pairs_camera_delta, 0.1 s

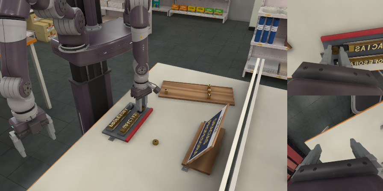R -352 159 798, 2 82 57, 68 -43 59, 94. L -9 56 1181, 2 82 57, -72 40 -56, 25. Base. Camera 751, -2 -82 -57

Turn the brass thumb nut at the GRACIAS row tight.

R: position x=+0 y=+0 z=+0 | L: position x=+0 y=+0 z=-1 rotation rx=-0.3 ry=-22.6 rz=-15.6 grip=+15 | base forward=+0 left=+0 turn_left=+0.0
